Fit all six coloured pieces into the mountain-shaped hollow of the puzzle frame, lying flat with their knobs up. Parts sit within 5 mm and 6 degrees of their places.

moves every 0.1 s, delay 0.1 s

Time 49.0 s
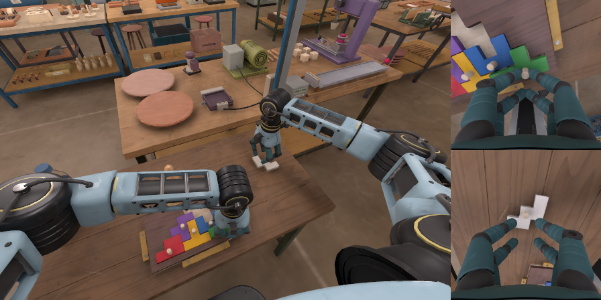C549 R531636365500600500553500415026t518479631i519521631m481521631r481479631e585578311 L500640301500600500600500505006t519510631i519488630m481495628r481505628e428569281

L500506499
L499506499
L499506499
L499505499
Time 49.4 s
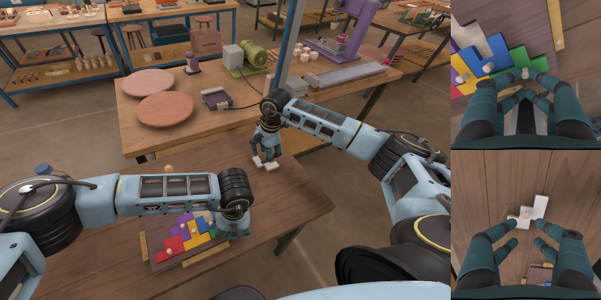C549 R531636365500600500553500415026t518479631i519521631m481521631r481479631e585578311 L500642301500600500600500505006t519510631i519488630m481495628r481505628e429570281

L500503499
hold
hold
R500505500 Lt500490496i500517492m500511495r500489495
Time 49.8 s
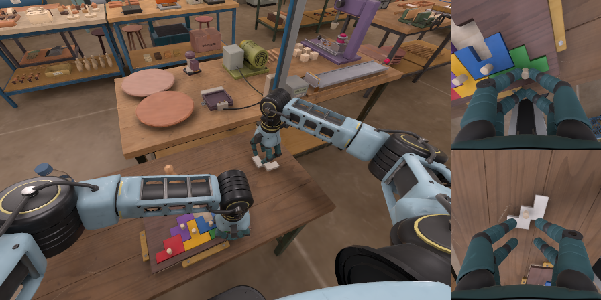C549 R531636365500600500553500415026t518479631i519521631m481521631r481479631e585578311 L500643301500600500600500505006t519510631i519488630m481495628r481505628e429570281

R500511500t500504500i500496500m500496500r500504500 Lt500498499i500504499m500503499r500497499
R500516499t500505498i500493498m500493498r500506498 Lt500502500i500498500m500499500r500502500
R500517499t500505500i500496500m500495500r500504500 Lt500504500i500497500m500497500r500503500
R501515499t500505500i500496500m500496500r500504500 Lt500506500i500495500m500495500r500505500
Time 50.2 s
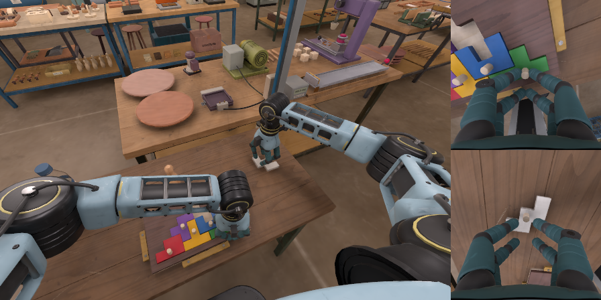C549 R531641365500600500553500415017t518483630i519517630m481516630r481483630e584579311 L501644301500600500600500505011t519512631i519486631m481493629r481508628e429570281

R500511499i500497501m500497501r500502501 Lt500506500i500495500m500493501r500507501
R500506499t500505501i500497501m500496501r500503501 Lt500504500i500498500m500493502r500507502
Rt500503500i500496500m500496500r500504500 Lt500501500m500494502r500506502
Rr500504500
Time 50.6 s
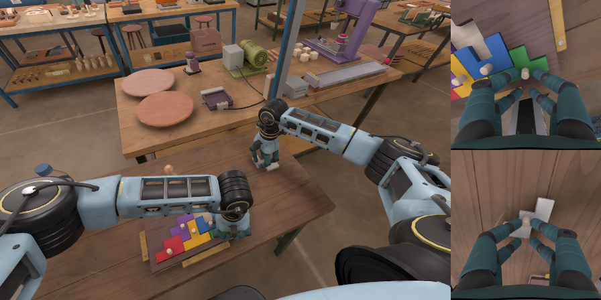C549 R531644366500600500553500415010t518488632i519514631m481513631r481486631e584580311 L501644301500600500600500505020t519518631i519482631m481486630r481515630e429571281

Rt500506497i500491496m500491496r500508497 Lm500497501r500503501
Rt500512494i500482491m500482491r500516492
Rt500516492i500475487m500477487r500521488
Ri500476488m500483490
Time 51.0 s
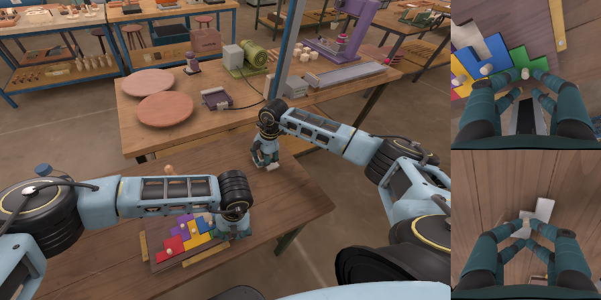C549 R531644366500600500553500415006t518490630i519512630m481504628r481493628e584580311 L500644301500600500600500505019t519517631i519482631m481483631r481517631e429571280

Rt500515493m500483491r500517491
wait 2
R499492499 L499493499
R499485498500499500500 L499485499t500506500i500494500m500493500r500507500
R498476496500497500500 L497475498t500518500i500482500m500481500r500518500
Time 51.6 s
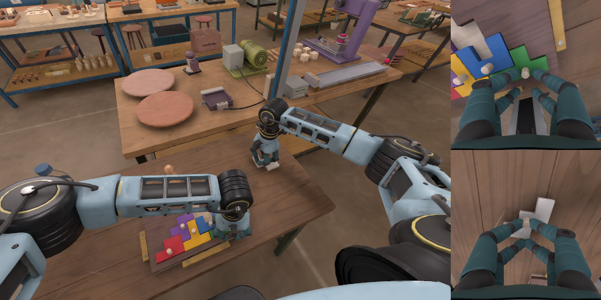C549 R531642365500600500553500415006t518490630i519512630m481504628r481493628e584579311 L500641301500600500600500505021t519519631i519481631m481482631r481518631e428570281

R497471492500492500500 L492467497t500525500i500475500m500475500r500525500
R493474483500482500500 L479464492t500519500i500480500
R488481472500470500500 L465466488
R483490464500460499500 L450473483
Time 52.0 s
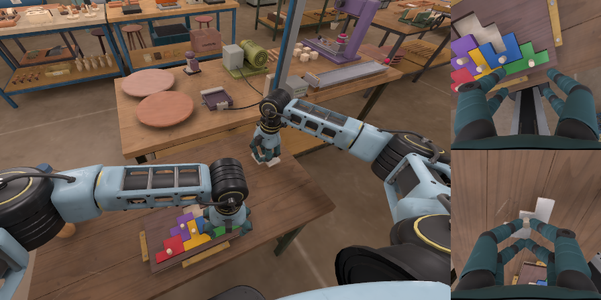C549 R529633360500600500569501428006t518490630i519512630m481504628r481493628e587576310 L494629299500600500600500505067t519542631i519459631m481459631r481541631e420563280

R481495461500454500500 L441480480
R480499461499452500500 L436484478
R480500462499451500500 L435486477
R479500464499450500500 L435487477
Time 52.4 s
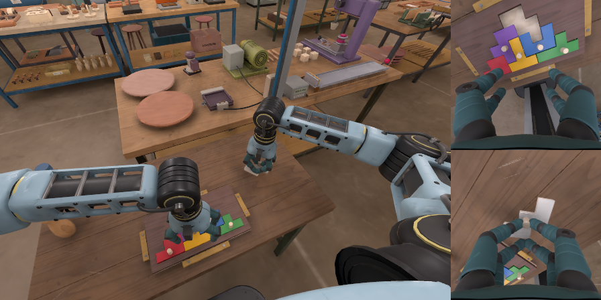C549 R522632347500600500598500479006t518490630i519512630m481504628r481493628e589576309 L472623292501600501600499505070t519543631i519457631m481457631r481543631e399559270

R478499467499450500500 L435487477
R477499469500451500500 L435487477
R476499472500451500500 L435487477
R475499474500451500500 L435487477e463488433
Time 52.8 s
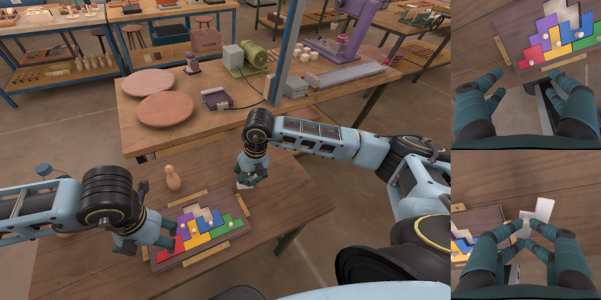C549 R514632335500600500591500541006t518490630i519512630m481504628r481493628e586577311 L449618285501600501600499505070t519543631i519457631m481457631r481543631e380555250

R474499476499451500500 L435487477
R472499478499451500500 L435487478
R470500479500451500500 L436488478
R468499481500451501500 L440488479
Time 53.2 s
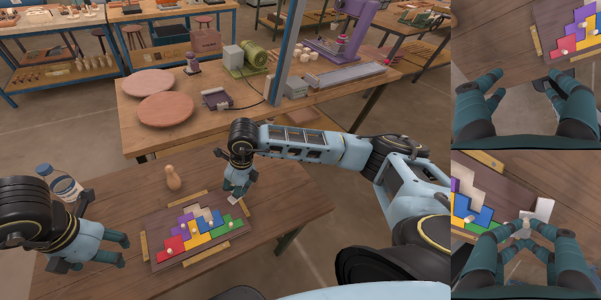C549 R504633328501600500550500586006t518490630i519512630m481504628r481493628e579579315 L425613277501600501600499505070t519543631i519457631m481457631r481543631e371553223

R466499483500451501500 L448490482
R464499485500451500500 L464493487
R463500486500451500500i500476487m500484490 L479496492
R463502487500453500500 L490498496
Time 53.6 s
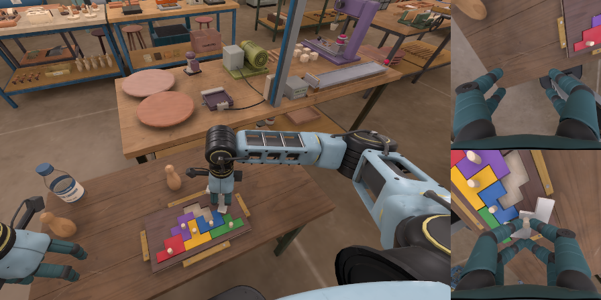C549 R490633322501600500490500600006t518490630i519512630m481504628r481493628e567581319 L411611272501600500600499505070t519543631i519457631m481457631r481543631e372553206

R465504489499457501500
R473509491500468501500 L500499499
R482513494500479501500
R492514497500489501500
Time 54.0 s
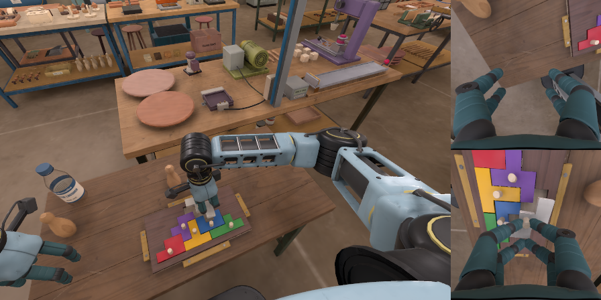C549 R480636319501600500449500586006t518490630i519512630m481504628r481493628e556581321 L410610272500600500600500505070t519543631i519457631m481457631r481543631e372553206

R497512499
R500507499
R501503499
hold
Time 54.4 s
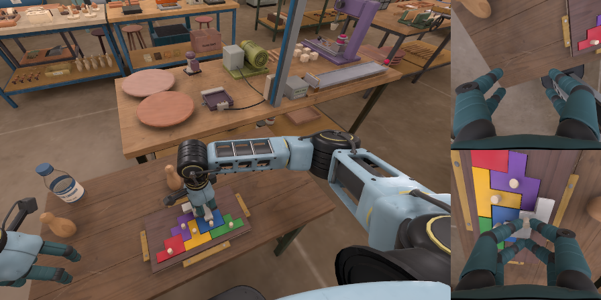C549 R479639318500600500445500584006t518490630i519512630m481504628r481493628e555582320 L410610272500600500600500505070t519543631i519457631m481457631r481543631e372553206

hold
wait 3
R503500500 L502499500
hold
hold
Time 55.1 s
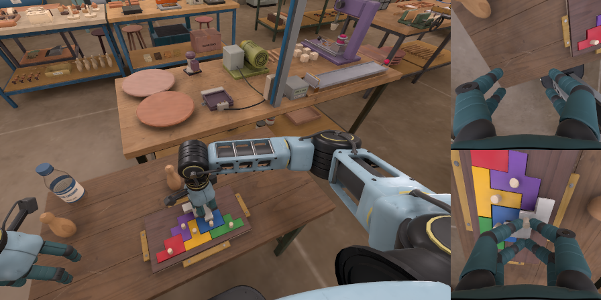C549 R479639319500600500445500584006t518490630i519512630m481504628r481493628e556582320 L410610272500600500600500505070t519543631i519457631m481457631r481543631e372553206

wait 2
R501500500
R500502500
R500504500500501500500
R500505500
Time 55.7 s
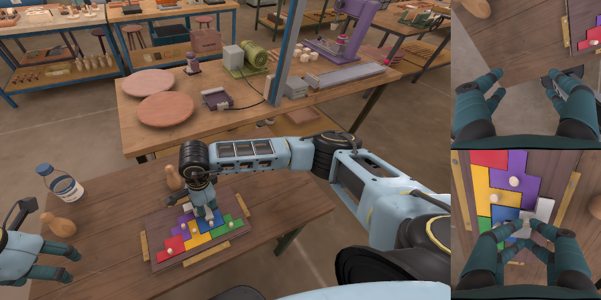C549 R479640319500600500446500584006t518490630i519512630m481504628r481493628e556582320 L410610272500600500600500505070t519543631i519457631m481457631r481543631e372553206

R501505500
R501506500
R501506500
R501506499
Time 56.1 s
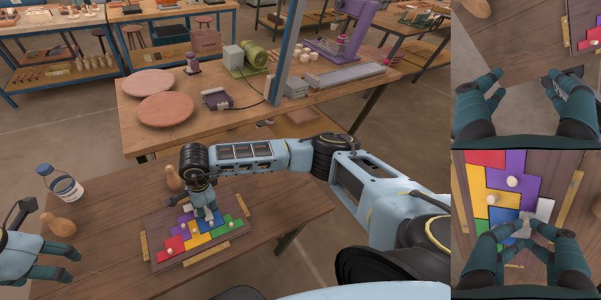C549 R479642319500600500446500584006t518490630i519512630m481504628r481493628e556583320 L410610272500600500600500505070t519543631i519457631m481457631r481543631e372553206

R501504499
hold
hold
R501500500t500513494i500477488m500485491r500515491
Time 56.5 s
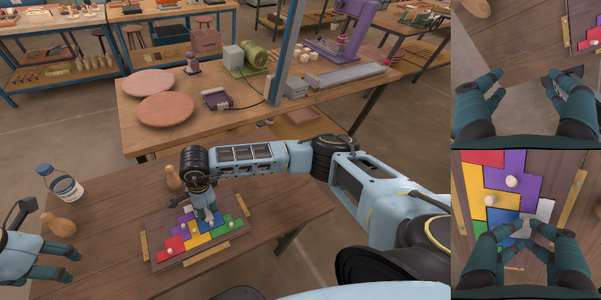C549 R479644319500600500446500584006t518490630i519512630m481504628r481493628e556584320 L410610272500600500600500505070t519543631i519457631m481457631r481543631e372553206

Rt500506498i500489496m500493497r500507497
Rt500499500i500501500m500501500r500499500
Rt500498500i500503500m500503500r500498500
Rt500496500i500505500m500504500r500496500
hold
Ri500502500r500498500
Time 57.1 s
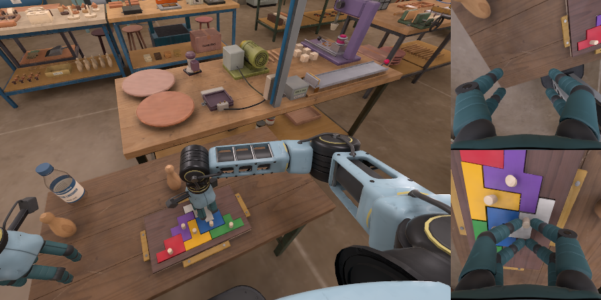C549 R479644319500600500446500584013t518486630i519515631m481507628r481490629e556584320 L410610272500600500600500505070t519543631i519457631m481457631r481543631e372553206

Rt500498500m500506501r500496501
Rt500498500m500508502r500495502
R501495499i500501500r500495502
R501487499t500497501i500503501m500507502r500494502
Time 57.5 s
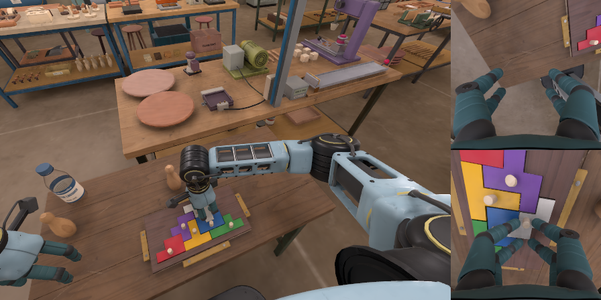C549 R479644319500600500446500584017t518484631i519517631m481513630r481486630e556584320 L410610272500600500600500505070t519543631i519457631m481457631r481543631e372553206

R503475500t500485500i500515500m500517501r500484501
R508464501500502500500t500474500i500526500m500527500r500473500
R522457503500506500500m500524500r500477500
R539454505500511500500
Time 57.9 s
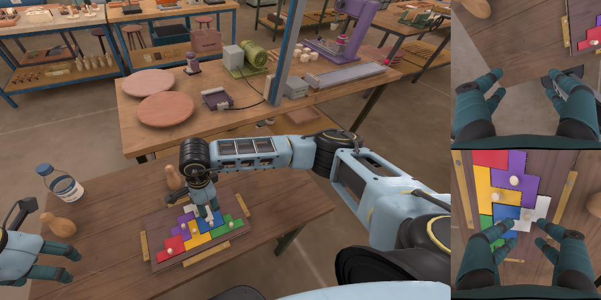C549 R481634319500600500447500585052t518465631i519533631m481533631r481467631e559579321 L410610272500600500600500505070t519543631i519457631m481457631r481543631e372553206

R555457507500516500500i500506500
R565461508500519499500r500497500
R567465508500519499500m500501500
R563469507499518499500
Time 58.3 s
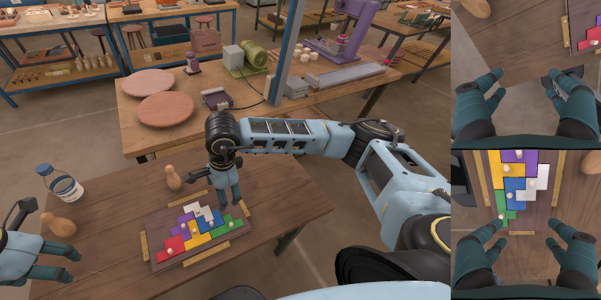C549 R500619322499600501465499594070t518457631i519543631m481543631r481458631e579571317 L410610272500600500600500505070t519543631i519457631m481457631r481543631e371553206

R548476506499515499500
R531485503499510499500
R516493501
hold
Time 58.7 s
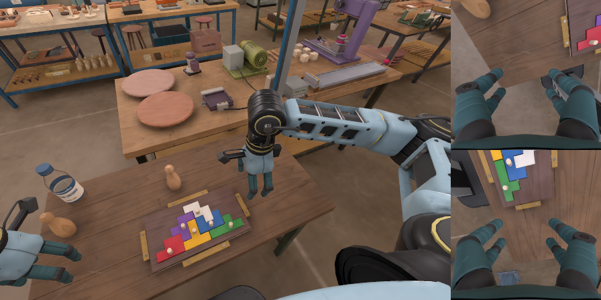C549 R516611324499600500481500598070t518457631i519543631m481543631r481457631e591565311 L410610272500600500600500505070t519543631i519457631m481457631r481543631e371553206

R502499500
hold
hold
hold
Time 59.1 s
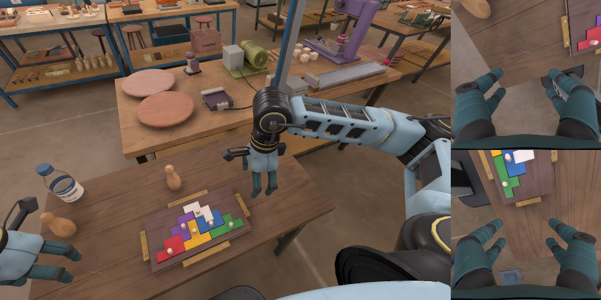C549 R517610324500600500481500598070t518457631i519543631m481543631r481457631e592565311 L410610272500600500600500505070t519543631i519457631m481457631r481543631e371553206

hold
hold
hold
hold
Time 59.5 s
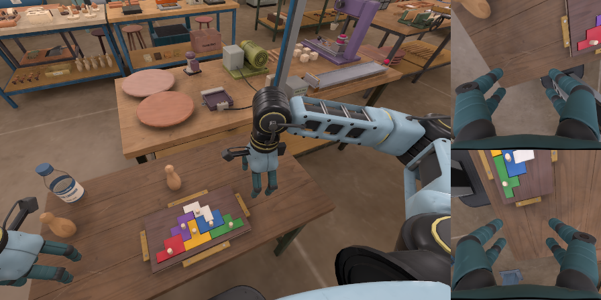C549 R517610324500600500481500598070t518457631i519543631m481543631r481457631e592565311 L410610272500600500600500505070t519543631i519457631m481457631r481543631e371553206

hold
hold
hold
hold
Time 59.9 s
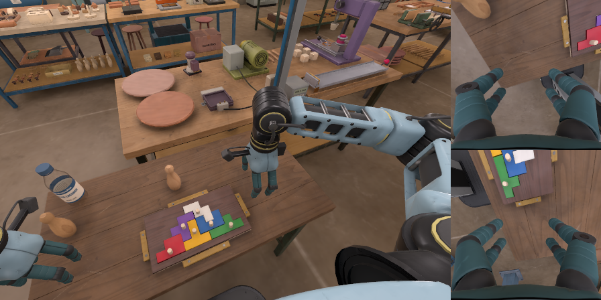C549 R517610324500600500481500598070t518457631i519543631m481543631r481457631e592565311 L410610272500600500600500505070t519543631i519457631m481457631r481543631e371553206

done
